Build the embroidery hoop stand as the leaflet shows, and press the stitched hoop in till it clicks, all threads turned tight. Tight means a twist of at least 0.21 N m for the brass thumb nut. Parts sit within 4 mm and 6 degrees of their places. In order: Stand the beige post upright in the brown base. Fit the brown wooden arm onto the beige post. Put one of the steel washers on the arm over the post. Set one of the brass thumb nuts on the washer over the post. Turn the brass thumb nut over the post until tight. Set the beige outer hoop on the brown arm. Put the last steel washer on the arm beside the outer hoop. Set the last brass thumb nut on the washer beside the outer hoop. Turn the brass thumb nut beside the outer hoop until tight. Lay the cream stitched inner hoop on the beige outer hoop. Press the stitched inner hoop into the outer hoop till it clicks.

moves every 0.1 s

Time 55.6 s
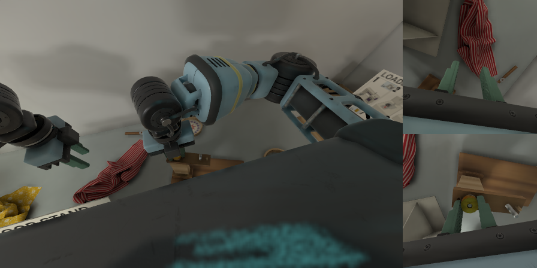C557 R481596289500600499598500520027e552550320 L416592286500600500458500591038e365522230 E484557

R500501501501532500500
R500501500501512500500
hold
hold
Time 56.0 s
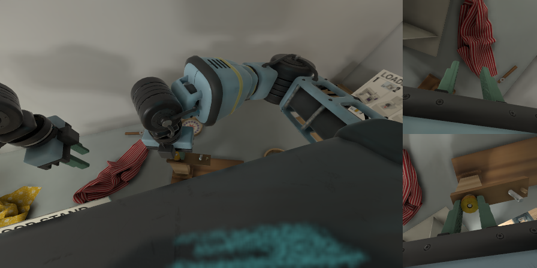C557 R481596289499600500600501492027e552550320 L416592286500600500458500591038e365522230 E484557

R500501501500477500511
R500501501500454499500
R500501500500446499500
R500499500500446500500
